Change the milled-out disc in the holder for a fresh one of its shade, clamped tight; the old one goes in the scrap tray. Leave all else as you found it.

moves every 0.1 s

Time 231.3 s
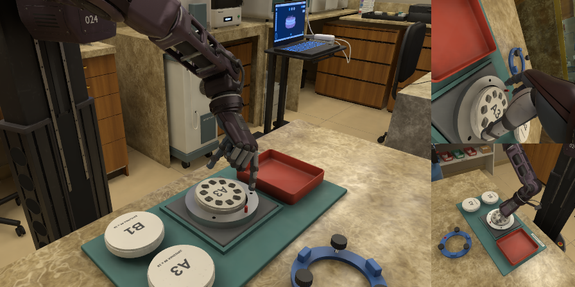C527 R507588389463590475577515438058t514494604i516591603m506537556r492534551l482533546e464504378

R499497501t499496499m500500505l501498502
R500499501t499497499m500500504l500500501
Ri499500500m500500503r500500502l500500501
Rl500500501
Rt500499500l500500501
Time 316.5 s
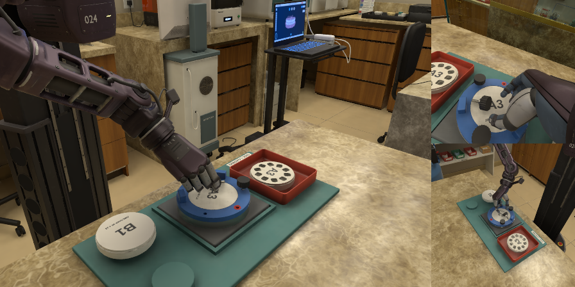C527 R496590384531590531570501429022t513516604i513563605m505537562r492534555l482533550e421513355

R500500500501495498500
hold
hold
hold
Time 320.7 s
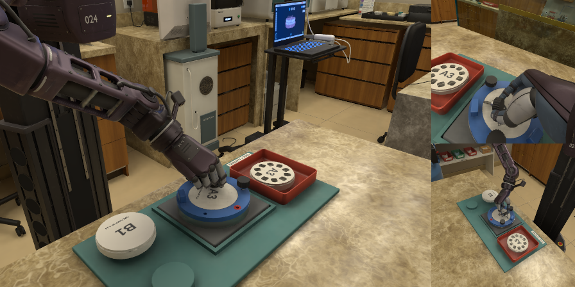C527 R500591388531589533574500432011t513523604i513555605m505538553r492535548l482534544e424515356

R500494501
R500496501
R500498501
hold
hold
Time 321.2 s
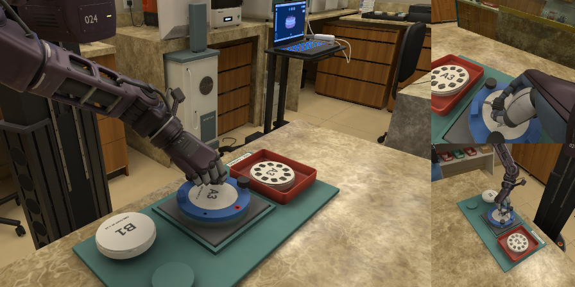C527 R500590388531589533574500432011t513523604i513555605m505538553r492535548l482534544e424514356

R500495501499500501500
R500492500498499501500
R500492499495497503500
R500494497491495506500
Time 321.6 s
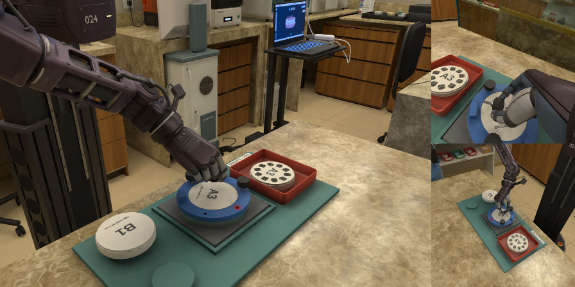C527 R500587388528591531575499434011t513523604i513555605m505538553r492535548l482534544e424512355

R500495495488493508500
R500495495487492508500
R500495495487492508500e507492501
R500496495487492508500e505497501
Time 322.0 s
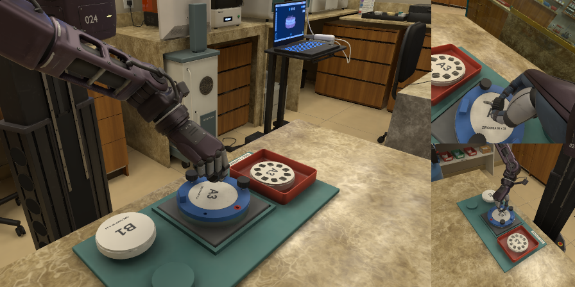C527 R499586385515598516582497442011t513523604i513555605m505538553r492535548l482534544e428508356

R500496495487492508500e507497502
R500495495487493508500e510493503
R500495495487493509500e510493503
R500496495486492509500e510494503
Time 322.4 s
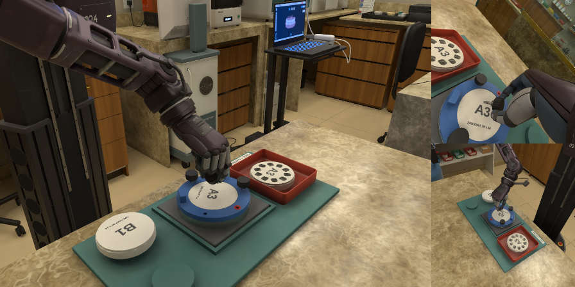C527 R499584382502600499588497452011t513523604i513555605m505538553r492535548l482534544e432505357

R499497495486491507500e505501502
R499498495486491505500e504499501
R498500495487491503500
R498501496487490502500
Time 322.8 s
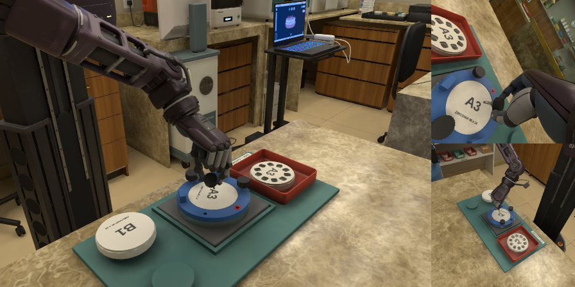C527 R498584378496598479594496465011t513523604i513555605m505538553r492535548l482534544e435505358

R498501496486489502500e500503500
R497501495486489502500e498507500
R497501495486490502500e499506500
R497501495486490502500e500503500
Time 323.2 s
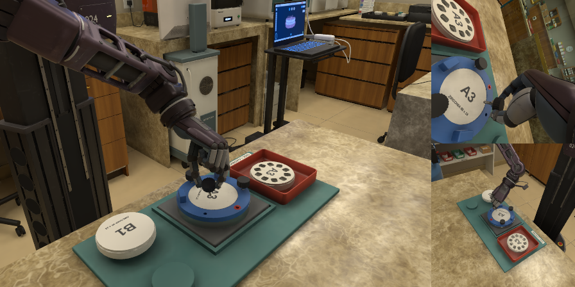C527 R497584375498591459598494481011t513523604i513555605m505538553r492535548l482534544e435507358

R498501495487489502500e498505500
R497501495487489503500e495507499
R497502495487490502500e495508499
R497502495488491502500e495508499
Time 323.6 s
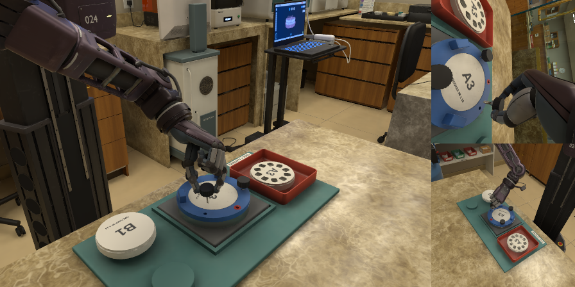C527 R497584372503582443600495498011t513523604i513555605m505538553r492535548l482534544e434509358

R497502496489492501500e494509499
R498502498491494501500e495508499
R499504499495496501500
R500506500t502509498r499501499l500501499
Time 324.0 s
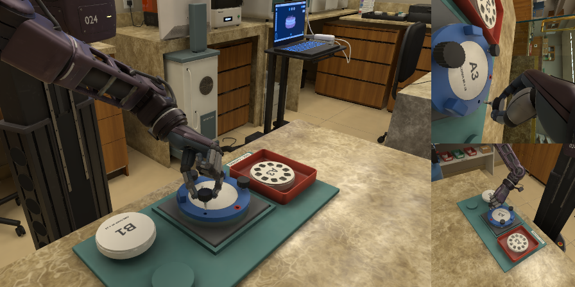C527 R496586370507574433600497507011t513523604i513555605m505538553r492535548l482534544e432512358

R500505501
hold
hold
hold
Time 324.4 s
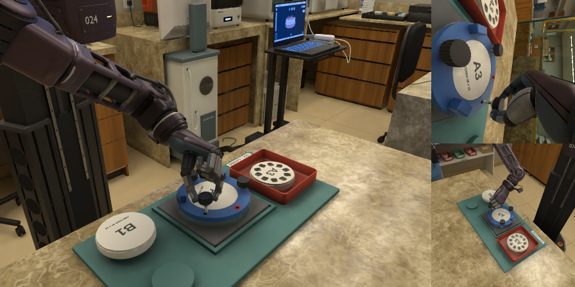C527 R496587370507574433600497508011t514523604i513555605m505538553r491535547l482535543e432513358

R500500501501500501500
R500500501501500503500
R500500501502500504500
R500500501502500504500
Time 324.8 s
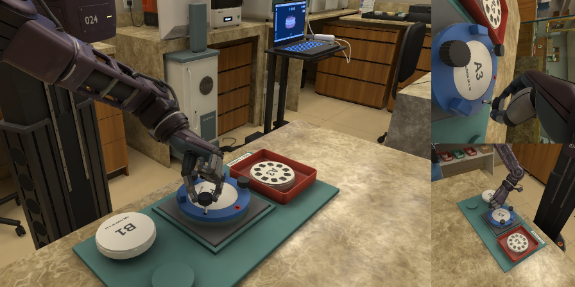C527 R496587370504576435600501508011t514523604i513555605m505538553r491535547l482535543e433512358

hold
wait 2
R499500501
hold
R499501501
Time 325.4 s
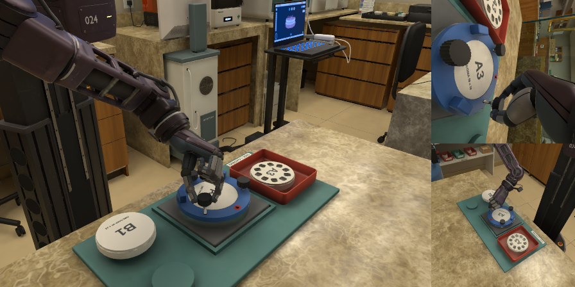C527 R496588370503576435600503508011t514523604i513555605m505538553r491535547l482535543e433512358

R499502501
R500503501
R500503501
R500503501
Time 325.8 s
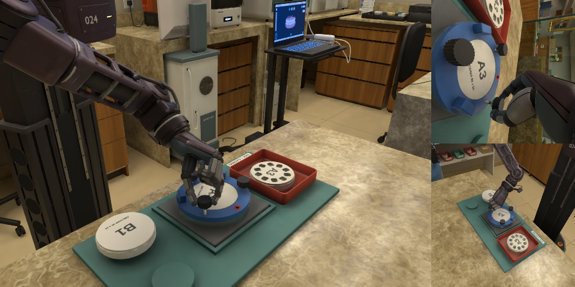C527 R496589370503576435600503508011t514523604i513555605m505538553r491535547l482535543e433513358

R499504501
R499504501
R499503501t500509498r500501500
R500502501
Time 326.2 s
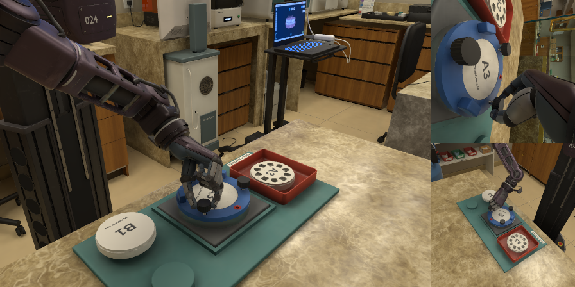C527 R496591370503576435600503508011t514523604i513556605m505538553r491536547l482535543e433514358

hold
hold
R499500501
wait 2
Rt500506499i500493499
Rt500502500i500498500
Rt500499500i500501500
Rt500497500i500503500
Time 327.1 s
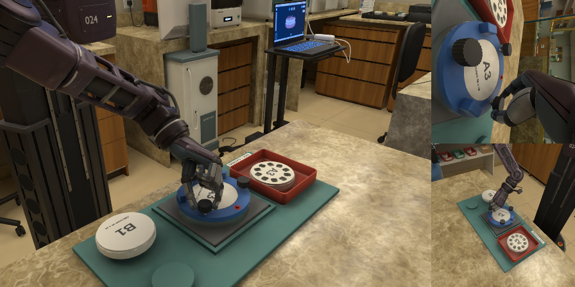C527 R496591370503576435600503508013t513523604i513558606m505538553r491536547l482535543e433514358

Rt500495500i500505500
Rt500494500i500505500m500499504r500498502l500500502
Ri500503500m500498506r500498503l500499503
Rm500499507r500498506l501498505
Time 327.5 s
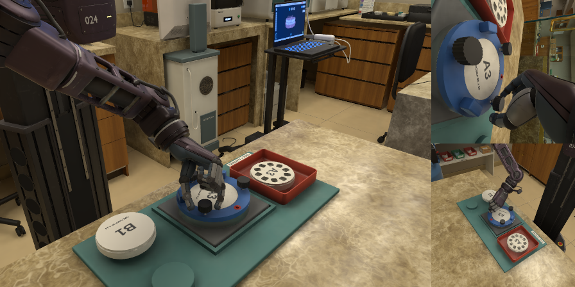C527 R496591370503576435600503508020t513517604i513562606m505536557r491534550l482534545e433514358

Rm500500505l500499503
Rm500500504l500500503
Rr500500502l500500501
Rr500500502l501499502
R500498501l501500501
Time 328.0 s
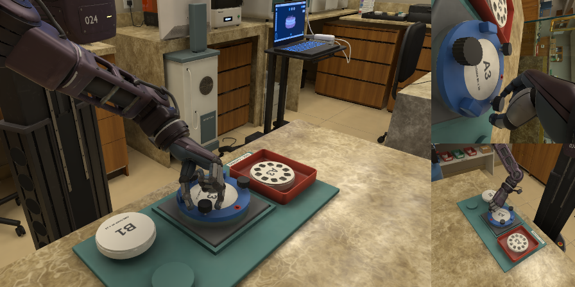C527 R496591370503576435600503508021t513516604i513563606m505536562r491534555l482533549e433514358

R500492501
R500487501501500500500l500500501
R500487501506501500500
R500491500511502500500
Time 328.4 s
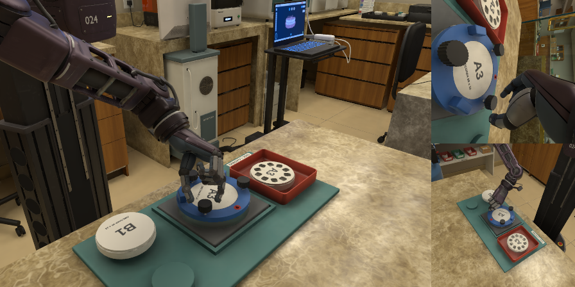C527 R496587370502580440600502507021t513516604i513563606m505536562r491534555l482533550e431512357

R500494499514502500500e487488494
R500495499516502500500
R500495499518503500500
R500495499518503500500
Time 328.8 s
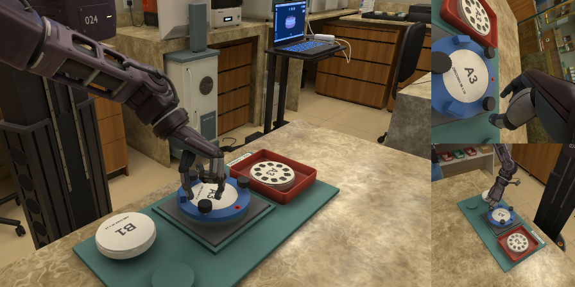C527 R496585370500592461600501503021t513516604i513563606m505536562r491534555l482533550e426508355

R500495499518502500500
R500496498517502500500
R501496498516502499500
R500496499515502499500
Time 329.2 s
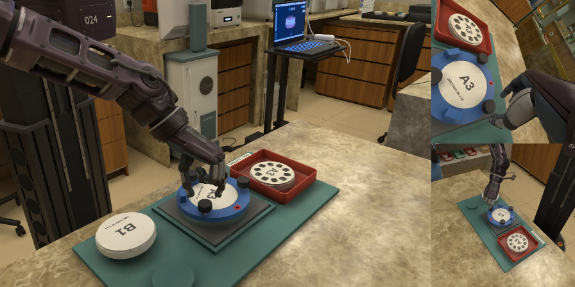C527 R496584369500599484600500501021t513516604i513563606m505536562r491534555l482533550e421505354

R500496500513502500500
R500497500510502500500
R500498500508501500500
R500499500506501500500
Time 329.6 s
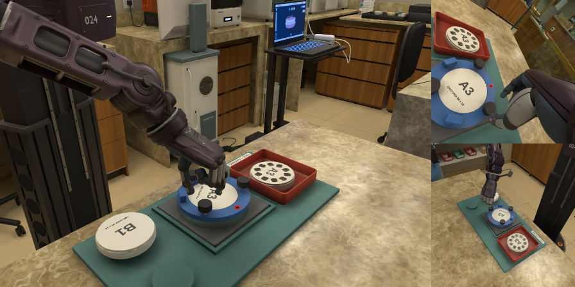C527 R496583369500600498600500499021t513516604i513563606m505536562r491534555l482533550e419503353

hold
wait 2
Rt500499500i500501500m500500501
Rt500493501i501508501m499501510
Rt500484501i503517501m499508527
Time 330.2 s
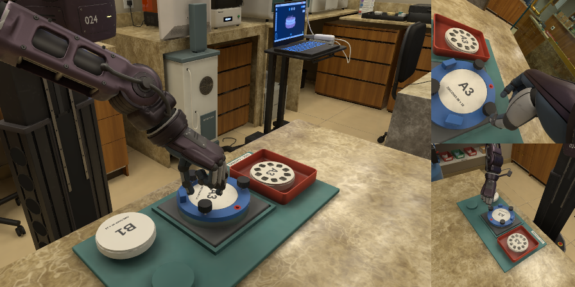C527 R496583369500600500600500498023t513515605i513565606m505536565r491534555l482533550e419503353

Rt500478499i503520499m499532539
Rt500480498i506518498m500550532
Rt500487498m501543516
Rm501527503
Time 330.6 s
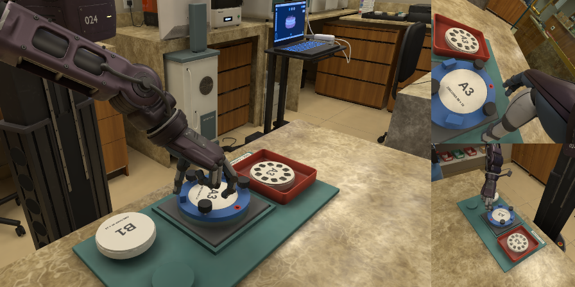C527 R496583369500600500600500498080t513491604i519587605m504580606r491534555l482533550e419503353

Rm501510499
hold
R500499501500499500500t500511501i500485501m500489499
R500499501500497500500m500488500
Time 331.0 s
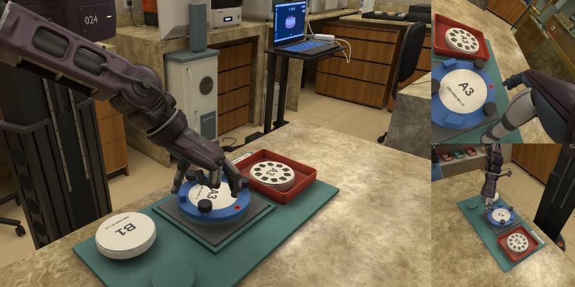C527 R496583369500600500600500498081t513492604i520585605m505587605r491534555l482533550e419503353

R500501502500495500500t500514501i500487500m500488500e499502500
R500503502500495500500t500512500i500490500m500488500e499504500
R499504501500497500500t500512500i500495500m500488500e499504500
Rt500505500i500495500m500495500
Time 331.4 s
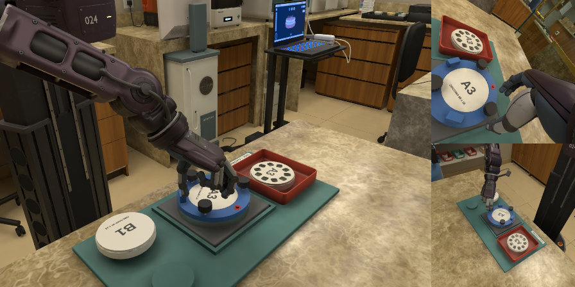C527 R496584369500600500600500505049t513508605i519569606m505570605r491534555l482533550e419504353

Rt500504500i500496500m500495500
Rt500505500i500497500
Rt501523495i499489498m500488497r500500498l500500498
R500501501t500507499i500496499m500496499r500501500l501500500
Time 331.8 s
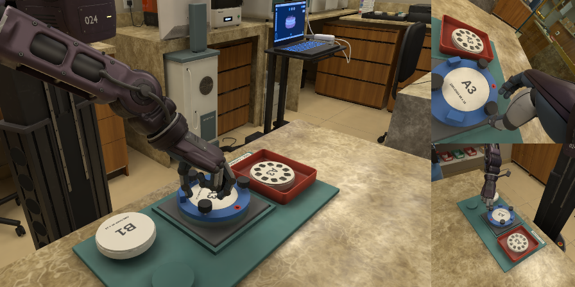C527 R496584369500600500600500505034t513517604i519564605m505564605r491534555l482533550e419504353

R500507501t500496500i501501500m500502500r500500501
R500513501m500505502l500500501
R500516501
R501514501
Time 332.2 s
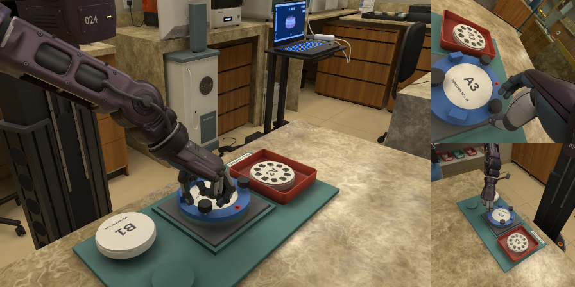C527 R496589369500600500600500505038t513515604i520564605m505565605r492534556l482533550e420507354

R500508502i500501500
hold
hold
hold
hold
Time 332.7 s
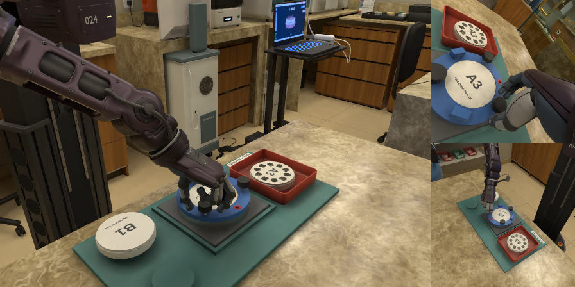C527 R496591369500600500600500505039t513514604i520565605m505565605r492534556l482533550e420508354

R500500501t500506500i500494500m500494500
R500500500t500512500i500488500m500488500
hold
Rt501513498i499494499m500494498r500500499l501500499
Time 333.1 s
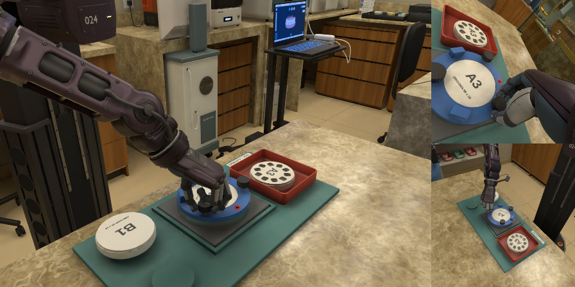C527 R496591369500600500600500505020t513522605i520555605m505554606r492534556l482533550e421508354

Rt503530487i498487495m499487493r500500498l501500498
Rt507544472i497478490m499480488r500500497
Rt507545468i497476488m499479487l501500498
Rt507546468i494474488m500477488r500500498l501500498
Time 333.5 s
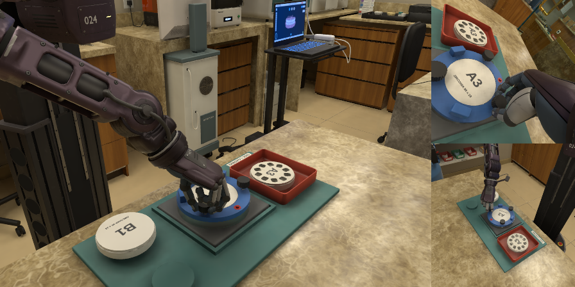C527 R495592369500600500600500504015t513526603i522555605m504552603r492534553l483533548e420508354

R502498502500503500500t506542472i493476489m500479489r500500498
R501499502500520501500t505539477i496477491m500482491r500500498l500500498
R501499501500540500500t504534482i497482493m501485493r500500498l500500498
R501499501499552499500t503527488i499485495m499489495r500500498e506522505
